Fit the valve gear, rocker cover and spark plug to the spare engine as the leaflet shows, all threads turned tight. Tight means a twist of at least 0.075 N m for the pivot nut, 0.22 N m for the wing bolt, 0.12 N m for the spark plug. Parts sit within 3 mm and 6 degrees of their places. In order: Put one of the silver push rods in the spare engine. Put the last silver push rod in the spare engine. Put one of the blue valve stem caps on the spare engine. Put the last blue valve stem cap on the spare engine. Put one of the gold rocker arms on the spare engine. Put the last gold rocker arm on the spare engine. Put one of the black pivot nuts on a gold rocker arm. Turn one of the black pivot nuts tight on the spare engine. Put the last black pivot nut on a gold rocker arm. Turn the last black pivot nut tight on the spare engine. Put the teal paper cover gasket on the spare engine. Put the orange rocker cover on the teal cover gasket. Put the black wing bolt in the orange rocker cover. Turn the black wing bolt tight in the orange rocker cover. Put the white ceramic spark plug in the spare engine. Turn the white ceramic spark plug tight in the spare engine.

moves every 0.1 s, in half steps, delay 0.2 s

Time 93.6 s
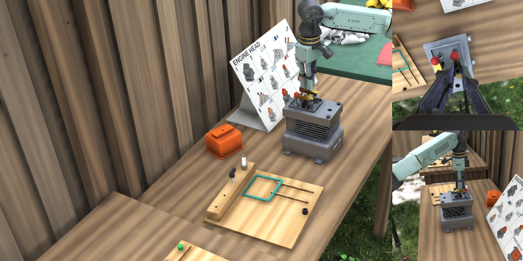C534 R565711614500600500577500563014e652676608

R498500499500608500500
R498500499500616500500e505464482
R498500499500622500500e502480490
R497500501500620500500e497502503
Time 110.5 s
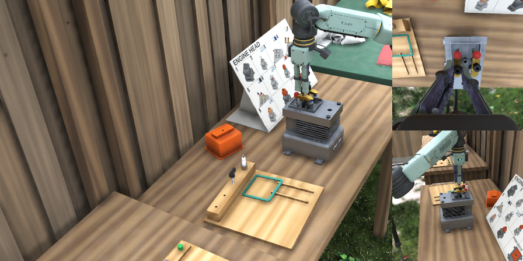C534 R559708606500600500558500582014e643681612

R500508500e509484493
R501506498
R501504498
R500504500
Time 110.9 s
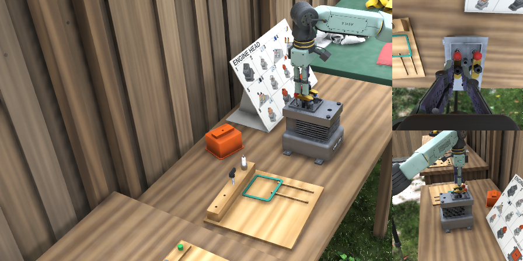C534 R559710606500600500558500581014e645678610

hold
hold
R500502500500522500500
R500502500500550500500
R500502500500580500500
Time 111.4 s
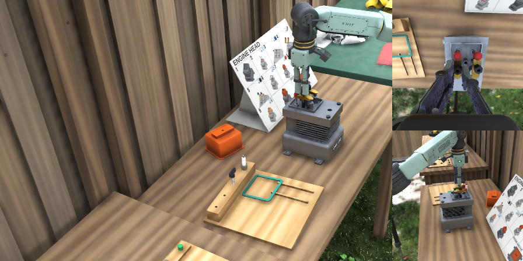C534 R559710606500600500559500581014e645677610

R500502500498602499500
R500502500498614499500e512450475
R500502500500616500500e506466483
R500502500501616498500e504480491
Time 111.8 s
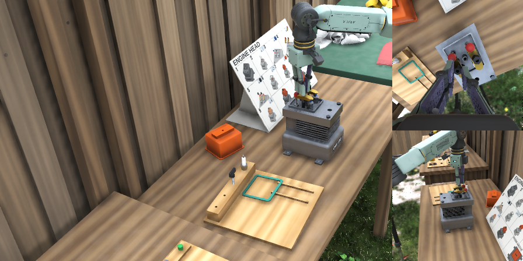C534 R559710606500600500594501533014e647672608

R500502500500616500500e497500501
R500502500500614500500e500500500
R500502500500614500500e499504502
R500502500500614500500e500492496
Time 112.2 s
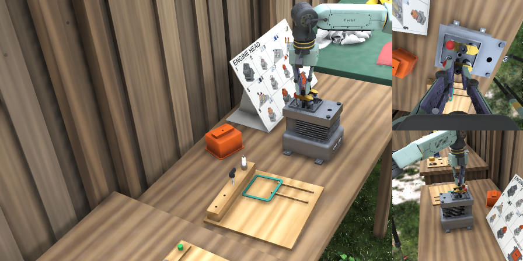C534 R559710606500600500588500453014e648667605

R500502500500614500500e501496498
R500502500500618500500e499502502
R500502500498614499500e500500500
R500502500500614500500e499504502
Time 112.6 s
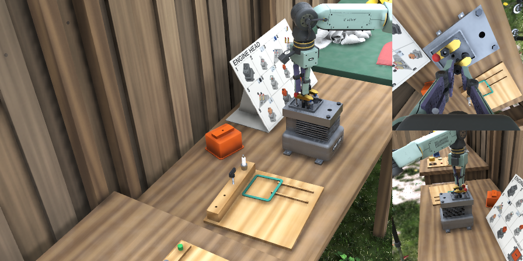C534 R559710606500600500525500403014e648666605

R500502500500614500500e500502500
R500502500500614500500e499504502
R500502500500614500500e499504502
R500502500500616500500e500500500
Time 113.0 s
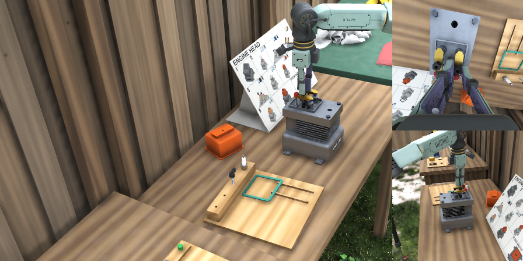C534 R559710606500600500447500415014e648667605

R500502500500614500500e499504502
R500502500500616500500e502500501
R500502500500614500500e502502501
R500502500500616500500e501504503
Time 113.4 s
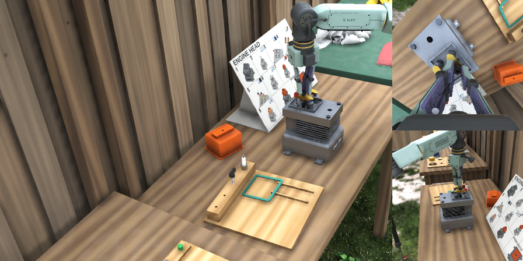C534 R559710606500600500402500481014e647667605

R500502500500614500500e500500500
R500502500500614500500e505488493
R500502500500612500500e504492495
R500502500500592500500
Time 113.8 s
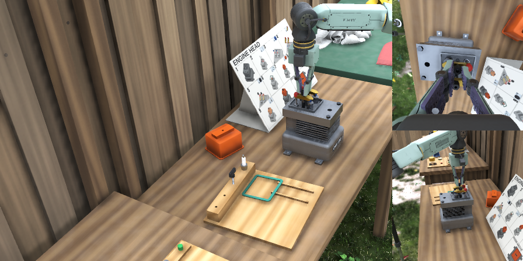C534 R559710606500600500420500560014e647667605

R500502500500568500500
R500502500500538500500
hold
hold
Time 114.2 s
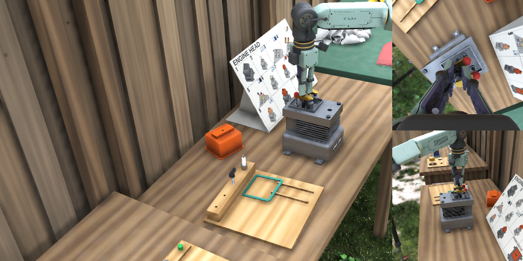C534 R559710606500600500467500594014e648664603

hold
R500502500500500500510
R500502500500500500506
hold
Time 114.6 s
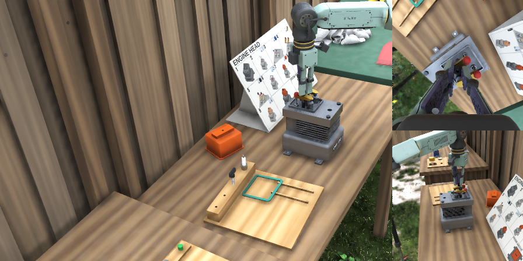C534 R559710606500600500469500595014e648663603

hold
R500498500500484500500e499514508
R500498500500460500500
R498500499500430500500
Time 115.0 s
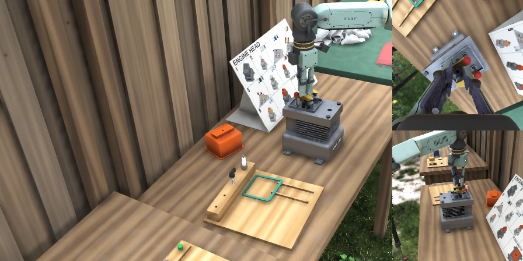C534 R559710606500600500469500595020e648663603

R498500499500402500500
R500500500500384500500
R499500502500382500500e486552525
R498500499500380500500e490530513
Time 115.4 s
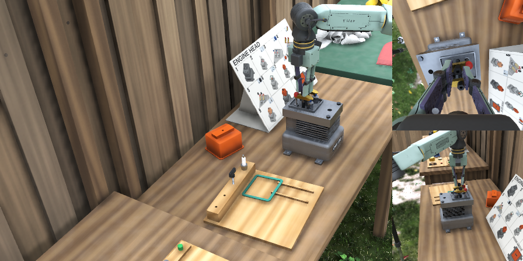C534 R559710606500600500423500564020e647669606

R498502499500378500500e493514506
R501500498500380500500e503498499
R501500498500376500500e503498499
R500500500500380500500e503498499
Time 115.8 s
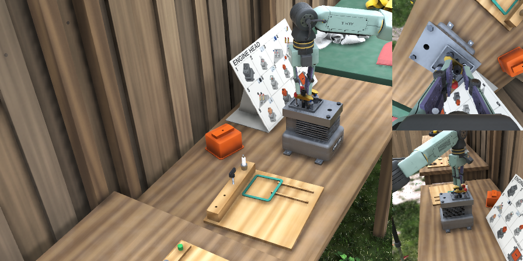C534 R559710606500600500401500483020e645675609

R500500500500380500500e499504502
R500500500500380500500e499504502
R500500500500378500500e503498499
R500500500500378500500e502502501
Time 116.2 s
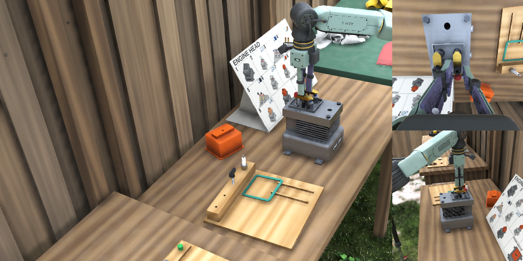C534 R559710606500600500449500414020e645675609

R502500501500378500500e505496498
R500500500500378500500e500500500
R500500500500378500500e503498499
R500500500500378500500e497506503
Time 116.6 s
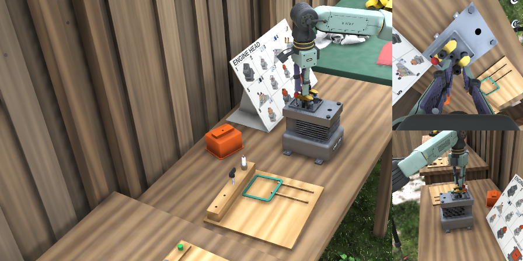C534 R559710606500600500533500405020e645675609

R502500501500378500500e502502501
R500500500500380500500e503498499
R500500500500378500500e500500500
R500500500500380500500e501496498
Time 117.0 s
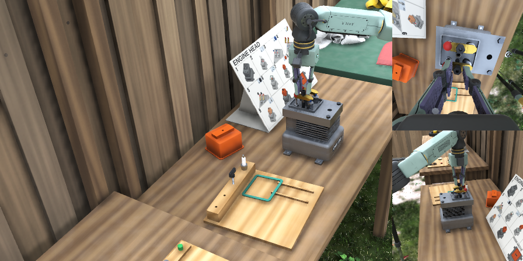C534 R559710606500600500593500464020e645676610

R500500500500378500500e500502500
R503500499500390500500e504492495
R503500499500412500500
R502500501500444500500e499504502
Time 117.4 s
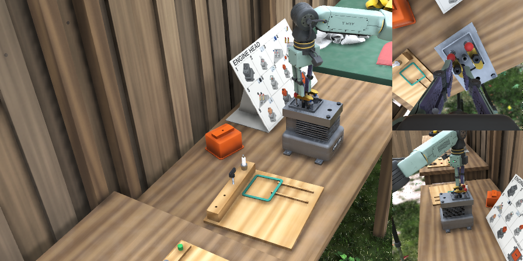C534 R559710606500600500588500548020e646675609

R500500500500474500500
R500500500500494500500
hold
hold
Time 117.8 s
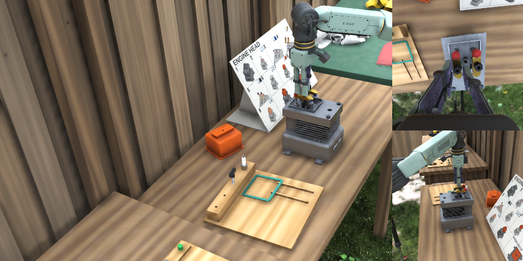C534 R560710606500600500567500575020e646676609

R500500500500500500480
hold
hold
hold
hold
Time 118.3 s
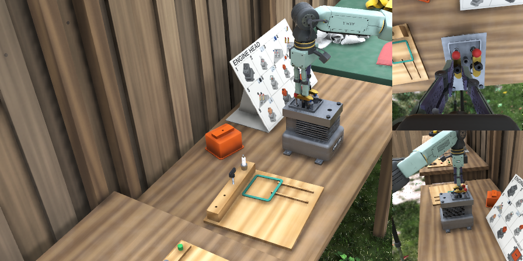C534 R560710606500600500566500575015e646676609

hold
R500500500500514500500
R500500500500540500500
R498500499500570500500
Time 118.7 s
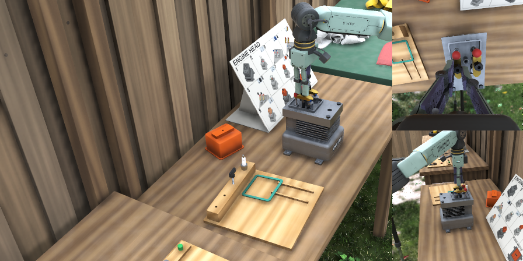C534 R560710606500600500567500575014e646676609

R498500499500598500500
R498502499500616500500
R498502499500620500500e506470485
R497502501500624500500e500490496
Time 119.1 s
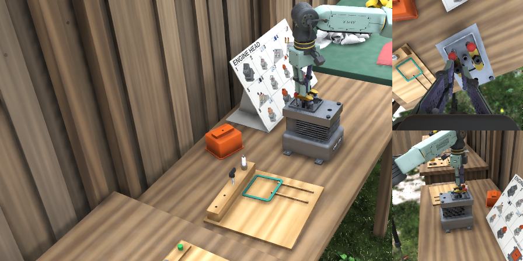C534 R559710606500600500593500538014e647671607

R499500502500620500500e498498499
R499500502500622500500e497504503
R499500502500620500500e499506504
R499502502500620500500e499502502
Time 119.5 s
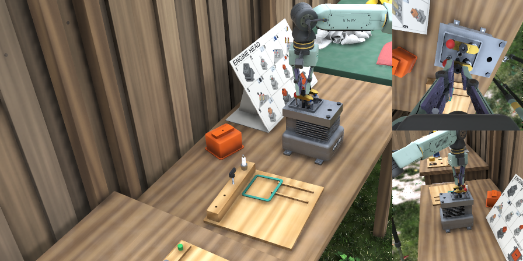C534 R559710606500600500589500454014e647667605

R499502502500622500500e500502500
R499502502500622500500e501494496
R501502503500624500500e500500500
R502502501500620500500e501506503
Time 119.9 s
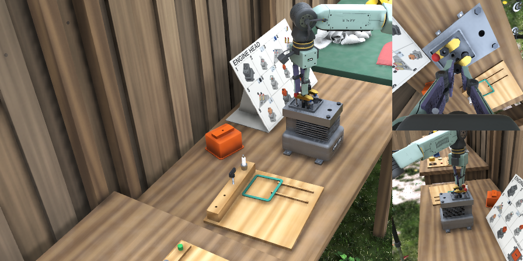C534 R558710606500600500523500403014e647667606

R502502501500622500500e502502501
R502502501500622500500e502502501
R502502501500622500500e503494497
R502502501500620500500e502502501
